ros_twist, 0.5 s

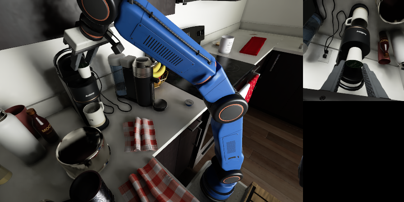R 802 388 366, 68 16 -71, -23 97 0, 48. Camera 266 524 574, 58 -51 -63, -68 -73 -4

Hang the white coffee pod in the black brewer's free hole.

twist: {linear: {x: 0.076, y: 0.022, z: -0.061}, angular: {x: 0.00, y: 0.00, z: 0.00}}
gripper: {position: 0.045}
